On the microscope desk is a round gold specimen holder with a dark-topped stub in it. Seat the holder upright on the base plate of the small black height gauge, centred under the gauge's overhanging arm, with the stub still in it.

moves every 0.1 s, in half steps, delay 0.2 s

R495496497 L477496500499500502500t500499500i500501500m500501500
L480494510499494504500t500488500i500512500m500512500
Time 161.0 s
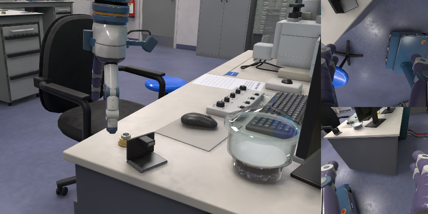C521 R578540212511533594597516483126t500425646i512574647m488574647e506466159 L477549386494600500527502404126t500575645i512426647m488426647e397472385

L482502516506486507500
L488504524510476506500t500489500i500511500m500511500
L493506535513468503500t500493499i500511499m500511499
L495508543514464498500t500494500i500511500m500511500
L496508545515464496500t500494500i500511500m500511500
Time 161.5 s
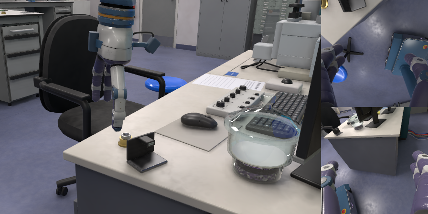C521 R578540212511534593597516482126t500425646i512574647m488574647e507466159 L478549390490599504539507408106t500562646i512439647m488439647e403462383

L496508545517462495500t500494500i500512500m500512500
L496508545517462493500t500493500i500510500m500510500
L497510542515464494500t500492500i500505500m500505500
L497512542515464494500t500491500i500503500m500503500
L497512542517464493500t500497500i500501500m500501500
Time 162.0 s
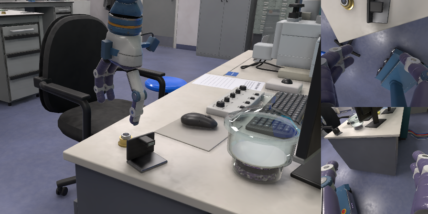C521 R578540212511534593597516482126t500425646i512574647m488574647e507466159 L481552402491599515567517428080t500553646i512456647m488456647e410458381

L498512544517462493500t500495500i500509499m500509499
L498514544517462493500t500498500i500501500m500501500
L497516542516464491500t500496500
L497516540516464491500
L495516541516464491500
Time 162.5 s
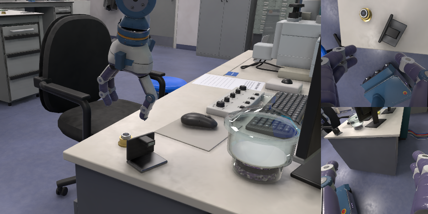C521 R578540212511534593597516482126t500425646i512574647m488574647e507466159 L484557414490596526587521456067t500545646i512461646m488461646e419456380

L495520541516464491500
L496522538517464493500
L496524537517464493500
L493526535518464491500
L491528534518464491500
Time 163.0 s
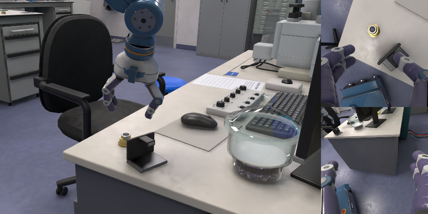C521 R578540212511534593597516482126t500425646i512574647m488574647e507466159 L485563425486592536598518489068t500543646i512458647m488458647e429457378

L488528530516468491500
L488526524514472492500
L488522516511476495500
L488514508507484496500
hold
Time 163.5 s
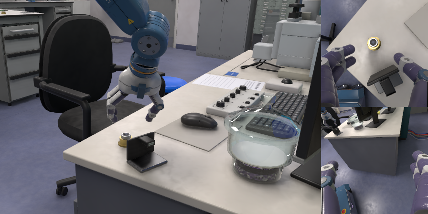C521 R578540212511534593597516482126t500425646i512574647m488574647e507466159 L485571434482588543597511520068t500543646i512458647m488458647e440463377

L487496499
hold
hold
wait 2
L487494497
hold
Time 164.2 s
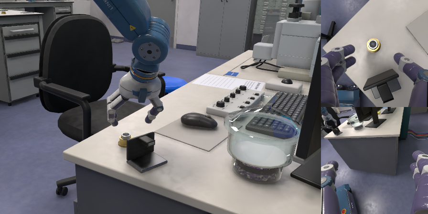C521 R578540212511534593597516482126t500425646i512574647m488574647e507466159 L485573434481588544597509524068t500543646i512458647m488458647e442464377

hold
hold
L485512506t500495500i500505500m500505500
L481530514
L480544518t500495500i500505500m500505500
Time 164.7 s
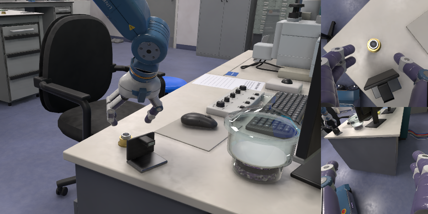C521 R578540212511534593597516482126t500425646i512574647m488574647e507466159 L485573434481588544597509524068t500543646i512458647m488458647e442464377

L481548520t500495500i500505500m500505500
L483544519t500495500i500505500m500505500
L483536515500500500500t500495500i500505500m500505500
L484526511t500495500i500505500m500505500
L486516508t500494500i500505500m500505500
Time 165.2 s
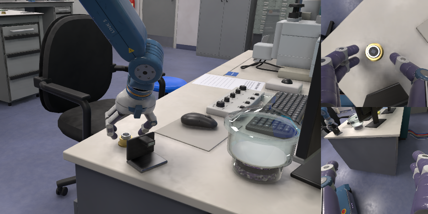C521 R578540212511534593597516482126t500425646i512574647m488574647e507466159 L482585440480588544597509524052t500535646i512466647m488466647e446473377

L487506504t500494500i500505500m500505500
L487502499t500494500i500505500m500505500
Lt500494500i500505500m500505500
Lt500494500i500505500m500505500
Lt500494500i500505500m500505500
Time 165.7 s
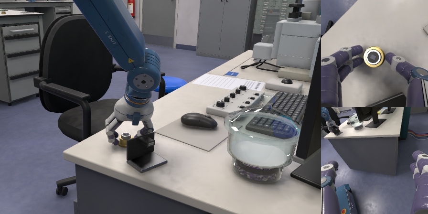C521 R578540212511534593597516482126t500425646i512574647m488574647e507466159 L481590442481588544597509524037t500527646i512473647m488473647e449478377

Lt500494500i500505500m500505500
Lt500498500i500501500m500501500
Lt500494498i500504499m500504499
Lt500490496i500507498m500507498
Lt500487495i500509497m500509497
Li500509497m500509497
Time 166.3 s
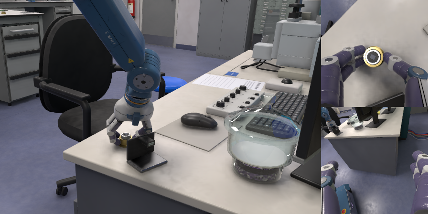C521 R578540212511534593597516482126t500425646i512574647m488574647e507466159 L481590442481588544597509524029t500522646i512476647m488476647e449478377

Lt500488496i500510497m500511497
hold
hold
L494484500
L498474501
L511466501
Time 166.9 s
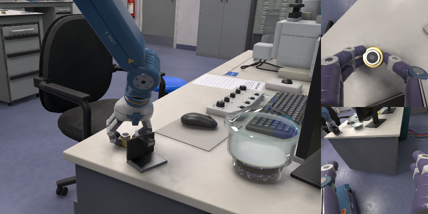C521 R578540212511534593597516482126t500425646i512574647m488574647e507466159 L481590442481588544597509524026t500521646i512478647m488477647e449478377

L521464502500498500500
L537460504501494502500
L549460503502490501500
L560460493502486501500
L565458482502482499500
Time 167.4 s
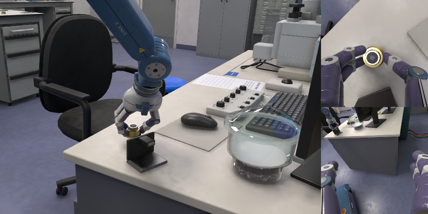C521 R578540212511534593597516482126t500425646i512574647m488574647e507466159 L487583443480588543596509526026t500521646i512478647m488477647e452477375

L564458463500478500500
L555460443500476500500
L538468423502474499500
L517478412502474499500
L497490409502476499500
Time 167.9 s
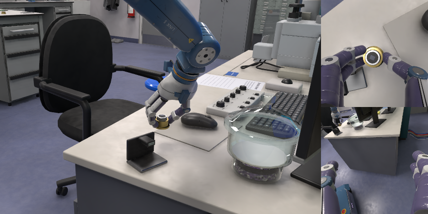C521 R578540212511534593597516482126t500425646i512574647m488574647e507466159 L506574438473588539591510541026t500521646i512478647m488477647e465484365

L481506410501478502500
L470522417501480502500
L468530430501484502500
L472536445500488500500
L477538461500490500500
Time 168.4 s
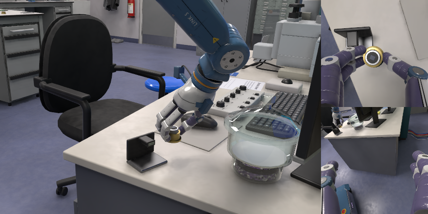C521 R578540212511534593597516482126t500425646i512574647m488574647e507466159 L510574417466588534581509558026t500521646i512478647m488477647e470475358

L479536477
L483528484500496500500
L487514491
L491502496500498500500
hold
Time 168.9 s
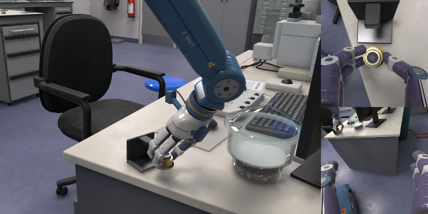C521 R578540212511534593597516482126t500425646i512574647m488574647e507466159 L506584407464588532577509564026t500521646i512478647m488477647e473477356

hold
L481494514
L471494529499498498500
L463496539
L461496540499498498500
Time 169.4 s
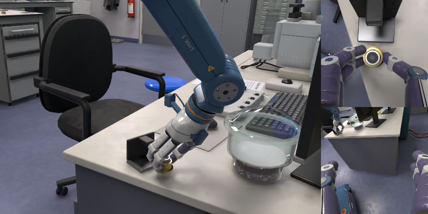C521 R578540212511534593597516482126t500425646i512574647m488574647e507466159 L505585407463588531576509564026t500521646i512478647m488477647e472478356

L466494533
L472494525
L478498519
L481502514
L485504506
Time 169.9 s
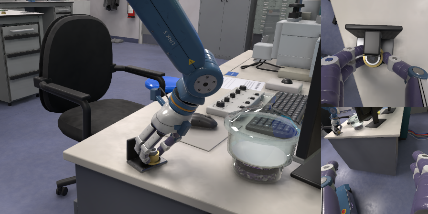C521 R578540212511534593597516482126t500425646i512574647m488574647e507466159 L499586416464589529576509565026t500521646i512478647m488477647e467477362

L488504501
hold
L491496498
hold
hold
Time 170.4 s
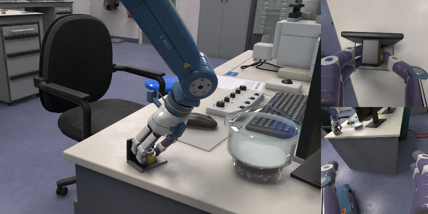C521 R578540212511534593597516482126t500425646i512574647m488574647e507466159 L497588418464589530576509565026t500521646i512478647m488477647e466479363

Lt500494498i500505499m500505499
Lt500499500i500501500m500501500
Lt500502500i500498500m500498500
Lt500504500i500496500m500496500
Lt500511500i500489500m500489500
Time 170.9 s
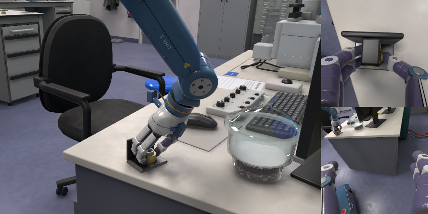C521 R578540212511534593597516482126t500425646i512574647m488574647e507466159 L497588418464589530576509565027t500522646i512477647m488477647e467479363

Lt500512500i500489500
Lt500508500i500494500m500495500
Lt500502500i500499500
L493490498
L496482493
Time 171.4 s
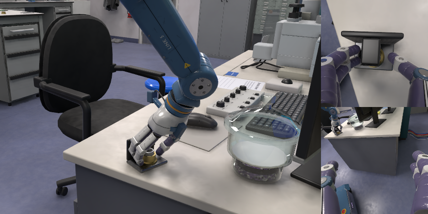C521 R578540212511534593597516482126t500425646i512574647m488574647e507466159 L497588418464589530576509565049t500533646i512467647m488467647e467479363

L501470487
L504460484
L511450478
L515444471500500500500
L519438465
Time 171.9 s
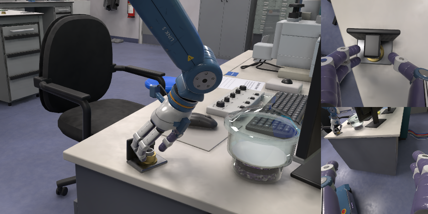C521 R578540212511534593597516482126t500425646i512574647m488574647e507466159 L499583416464589530576509565048t500533646i512468647m488467647e466475362

L522434461
L524436460
L523444462
L520454467
L513464473
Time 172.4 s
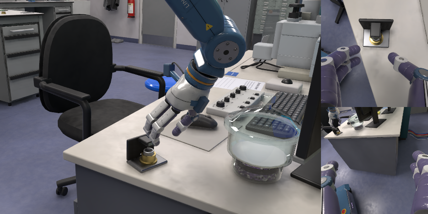C521 R578540212511534593597516482126t500425646i512574647m488574647e507466159 L506568407465589530576508564048t500533646i512468647m488468647e467464357

L507476481
L500486492
hold
hold
L492498500
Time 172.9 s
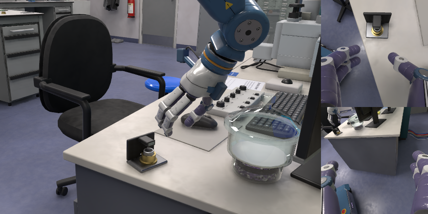C521 R578540212511534593597516482126t500425646i512574647m488574647e507466159 L511561401465589530576509565048t500533646i512468647m488468647e469460353

hold
hold
hold
hold
hold
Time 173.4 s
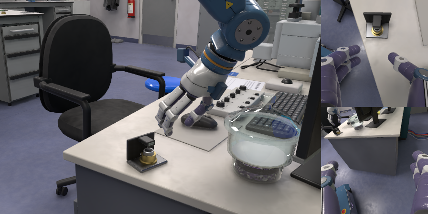C521 R578540212511534593597516482126t500425646i512574647m488574647e507466159 L511561401465589530576509565048t500533646i512468647m488468647e469460353

hold
hold
hold
hold
hold
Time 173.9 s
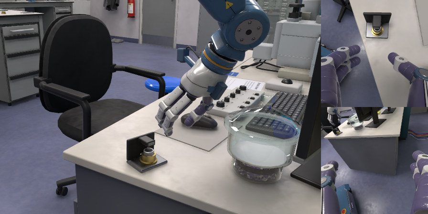C521 R578540212511534593597516482126t500425646i512574647m488574647e507466159 L511561401465589530576509565048t500533646i512468647m488468647e469460353

done
